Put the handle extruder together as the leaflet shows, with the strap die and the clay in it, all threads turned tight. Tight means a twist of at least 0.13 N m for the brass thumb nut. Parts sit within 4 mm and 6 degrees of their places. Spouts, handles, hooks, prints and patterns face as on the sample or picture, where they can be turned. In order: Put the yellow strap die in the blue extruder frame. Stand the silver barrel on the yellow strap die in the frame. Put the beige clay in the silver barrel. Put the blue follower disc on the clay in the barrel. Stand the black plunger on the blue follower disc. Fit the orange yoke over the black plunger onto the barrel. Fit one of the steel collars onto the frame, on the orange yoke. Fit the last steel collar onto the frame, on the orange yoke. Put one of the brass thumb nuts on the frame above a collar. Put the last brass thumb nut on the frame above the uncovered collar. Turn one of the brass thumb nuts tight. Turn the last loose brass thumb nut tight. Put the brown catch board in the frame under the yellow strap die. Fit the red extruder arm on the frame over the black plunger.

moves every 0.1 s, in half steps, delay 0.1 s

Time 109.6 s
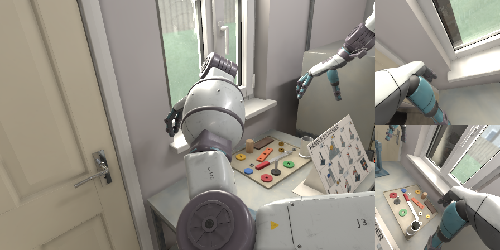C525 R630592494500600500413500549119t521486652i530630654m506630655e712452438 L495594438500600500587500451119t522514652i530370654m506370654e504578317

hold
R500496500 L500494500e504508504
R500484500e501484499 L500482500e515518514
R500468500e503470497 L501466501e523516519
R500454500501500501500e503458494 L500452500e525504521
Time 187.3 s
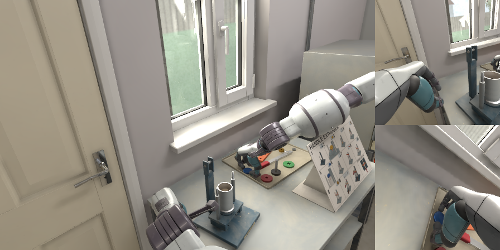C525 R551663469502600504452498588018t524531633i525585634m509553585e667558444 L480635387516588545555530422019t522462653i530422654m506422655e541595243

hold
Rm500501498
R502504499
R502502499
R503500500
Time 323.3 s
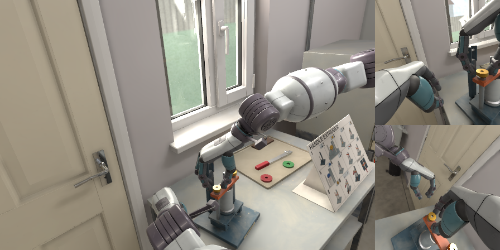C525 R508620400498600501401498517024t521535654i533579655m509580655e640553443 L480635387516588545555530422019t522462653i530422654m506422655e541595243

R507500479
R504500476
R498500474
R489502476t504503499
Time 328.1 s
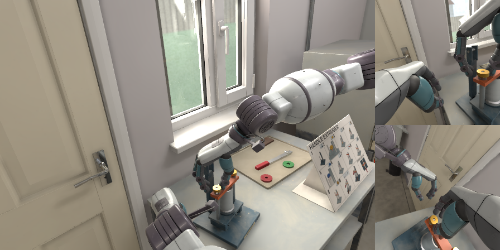C525 R509620397498600501401498517025t517535653i533580654m509580655e640554442 L480635387516588545555530422019t522462653i530422654m506422655e541595243

R489502476t507501500
R483500478t507503500
R484500482500500500500t505505500
R508500481t503506499
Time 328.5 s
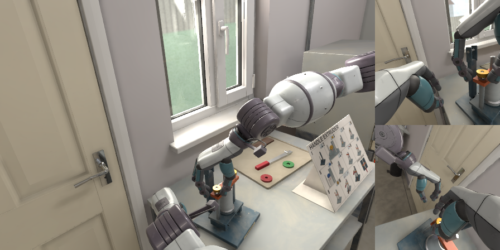C525 R507620392498600501401498517026t524534654i534580655m509580655e636556441 L480635387516588545555530422019t522462653i530422654m506422655e541595243

R534500482t499503499
R529500495t497500500
R511500514
R507502525m500493497
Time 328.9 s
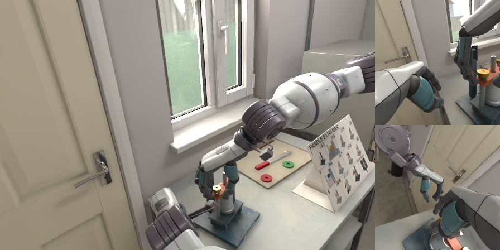C525 R511620391497600501401497517027t522536653i534580655m509586657e640556442 L480635387516588545555530422019t522462653i530422654m506422655e541595243

R512502531m500492497
R510500535t499500500m500491497e517484509
R503500533m500492497e510484507
R506500531
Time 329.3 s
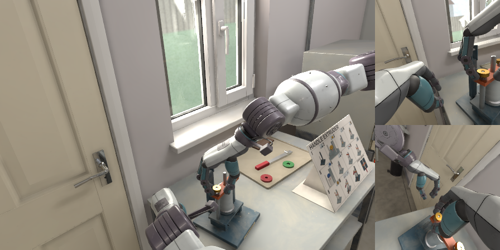C525 R512620397498600501401498517025t522536653i534583655m509579654e643553443 L480635387516588545555530422019t522462653i530422654m506422655e541595243

R511500527i499496499m500501500
R511502517m500503502
Ri499494499m500504502
Ri499494499
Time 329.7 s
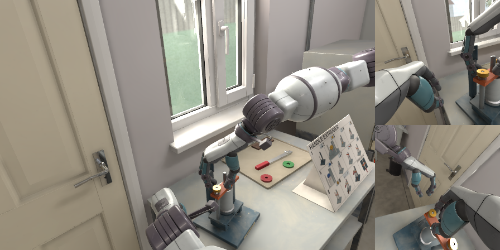C525 R513620401498600501401498517025t521536653i534584655m509579654e645552444 L480635387517588545555530422019t522462653i530422654m506422655e541595243

Rt500499500i499493499
R500502500t500498500i499494499m500502500
R491502492t500497500i499494498
R482502483500496500500i499495498
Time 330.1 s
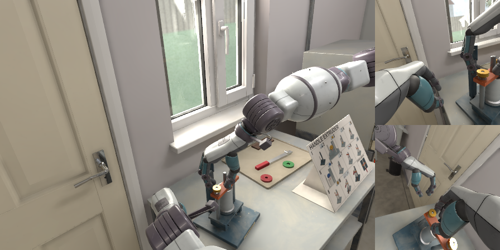C525 R513620401498600501402498517027t521534653i533581655m509582655e644552444 L480635387516588545555530422019t522462653i530422654m506422655e541595243

R483502475500476500500
R491502472500456500500
R497502480500448500500i500499500
R499502493498446501500t502501500i500501501
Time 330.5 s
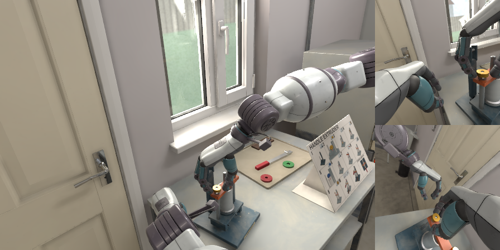C525 R510620396499600501400499496027t521532653i533578654m509582655e642551444 L480635387516588545555530422019t522462653i530422654m506422655e541595243

R500500503498446501500t501501500i501503501
R496498505500450503500i501500501m500498500e491480505
R498500504500468503500i501496500m500499500
R498500507498490501500i500495500
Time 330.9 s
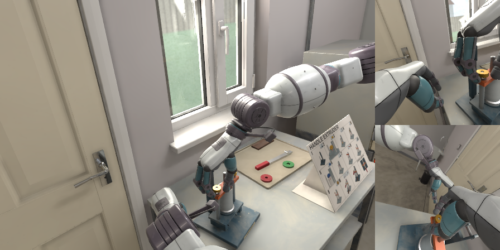C525 R511621395497600500409498458029t527531654i534579655m509581655e641548444 L480635387516588545555530422019t522462653i530422654m506422655e541595243

R498500507499516498500i500494500
R496500505500534500500i500495500
R498500504500542500500i500494500
R498500501500542500500t496508498i499497499m500496499
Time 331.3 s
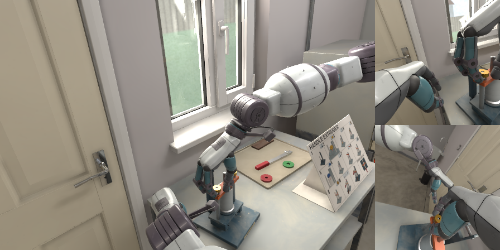C525 R510621396498600500403498477026t524531654i534573655m509582655e642549444 L480635387516588545555530422019t522462653i530422654m506422655e541595243

R500500500500542500500t500522494i498490496m499490496
R498502501502542499500t503534488i497485493m499484493
R497500502503544500500t503534486i496482492m499486493
R497500502503544500500t504533487i496482493m499487495
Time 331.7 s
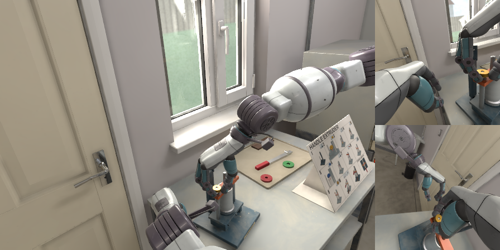C525 R510621395498600500400498505013t523539652i534570654m509575652e641553443 L480635387516588545555530422019t522462653i530422654m506422655e541595243

R498498504502544499500e483514491
R498500507502544499500m499486494
R499500506502544499500t505534487i496482493m499484494
R499500506502544499500
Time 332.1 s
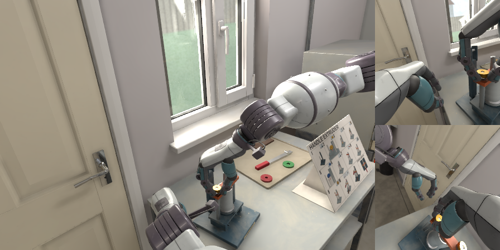C525 R510621395498600501407498537011t521540652i534568654m508575653e637557440 L480635387516588545555530422019t522462653i530422654m506422655e541595243

R500502507502544499500t507535486i496482492m500482492
R500502507502540499500
R502502509502526499500t510535486i496485493e480506490
hold
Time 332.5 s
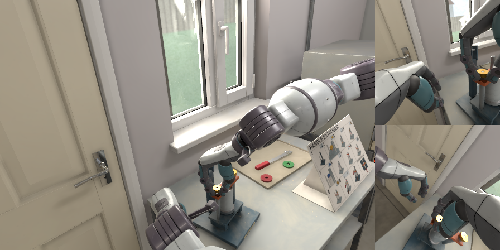C525 R510620395498600502422497563010t518540652i535565653m510576654e632561437 L480635387516588545555530422019t522462653i530422654m506422655e541595243

Rt512536485m498481491
hold
Rt509527491i496490496m498485494
Rt503510498i498496499m499495498
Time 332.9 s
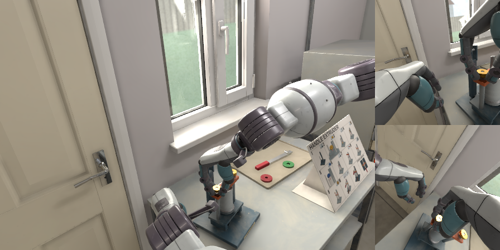C525 R510620395498600502423497563012t519539653i535566654m510576654e631560437 L480635387516588545555530422019t522462653i530422654m506422655e541595243

Rt499500500i500500499m499500500
Rt499500500i500500499m500501500
Rt500500499i500500499
Ri500501500m500501500
Rt501498500i500502500m500503500
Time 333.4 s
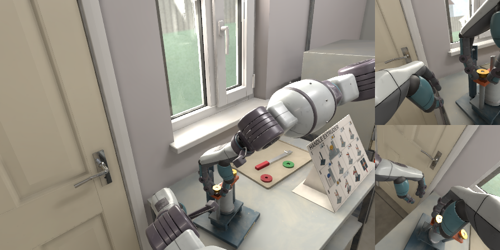C525 R510620395498600502423497564016t518537652i536567653m510579654e631560437 L480635387516588545555530422019t522462653i530422654m506422655e541595243

Rt501496500i500508501m500506500
Rt503496501i500514501m500505500
Rt502499500i498515501m499502500
Rt502502500m499499500
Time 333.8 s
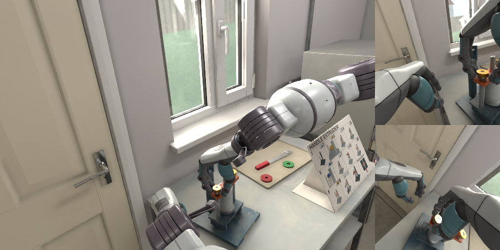C525 R510620396499600502423498564028t521533653i535580654m510584654e632560437 L480635387516588545555530422019t522462653i530422654m506422655e541595243

Rt501502500i498501500m500497500
Rm500497500
hold
hold
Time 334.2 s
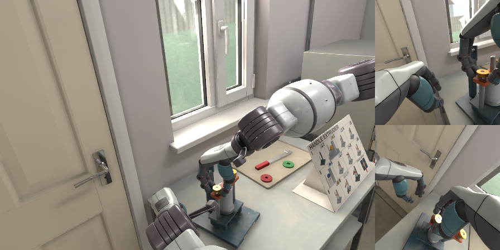C525 R510620396499600502423498564025t521535653i533581654m509580654e632560437 L480635387516588545555530422019t522462653i530422654m506422655e541595243

R499500498500476500500t500499500i500501500m500502500
R500500497500450500500
R502498499498440501500
R501498502498438501500e536466523
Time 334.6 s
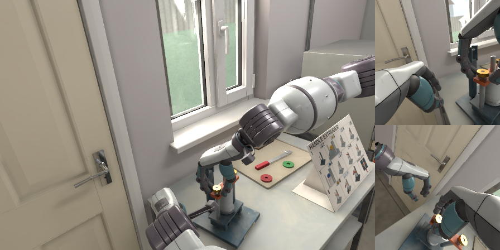C525 R510621395499600502408498539028t521534653i533582654m509582654e637557440 L480635387516588545555530422019t522462653i530422654m506422655e541595243

R500498503498438501500
R498498501498440501500
R500498500497440502500
R500498503497440502500
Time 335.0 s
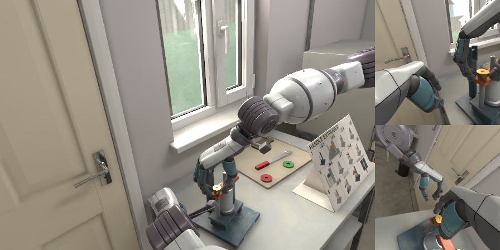C525 R510621395498600501400498495028t522534653i533582654m509582654e641551444 L480635387516588545555530422019t522462653i530422654m506422655e541595243

R500498503498438501500
R498498504500442503500t498500500m500499500e490478503
R498498504500464503500i500497501m500496501
R498498507498490501500
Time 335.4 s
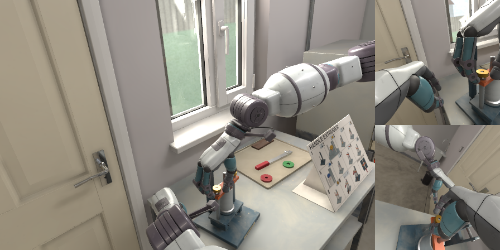C525 R510620395497600500409497458029t528531654i533581655m509580655e640547444 L480635387516588545555530422019t522462653i530422654m506422655e541595243

R499500506499516498500i500496500m500495500
R499500506500534500500i500494500m500494500
R498500504500540500500i500494500m500498499
R500502503502542499500i500495500
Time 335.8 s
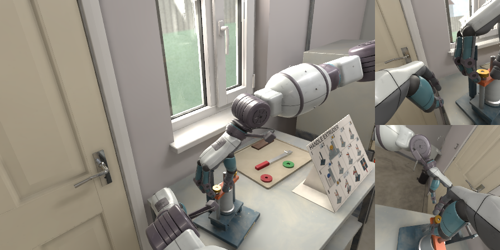C525 R510620396498600500402498481024t524532654i533574655m509578655e642548444 L480635387516588545555530422019t522462653i530422654m506422655e541595243

R498502501502544499500i500494500
R499502498500544500500i500496500
R499500498500542500500t501514497i499494498m499493498
R500500500502538499500t503528492i498488495m499487495e487514493
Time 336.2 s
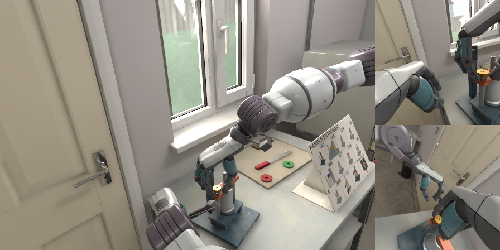C525 R510620396498600500400498510018t521535653i534571655m509576654e641552443 L480635387516588545555530422019t522462653i530422654m506422655e541595243

R500502500502524499500t504536486i497483492m499483492
hold
R498498501501502502500t506535487i496483493m499484493
hold
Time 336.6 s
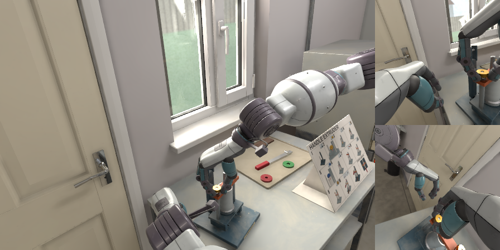C525 R510621395498600501402497521012t520538652i534569654m510573653e640553442 L480635387516588545555530422019t522462653i530422654m506422655e541595243

R498498501500500500500
Rt507535486
hold
R498500501500502500500
R498500501500516500500
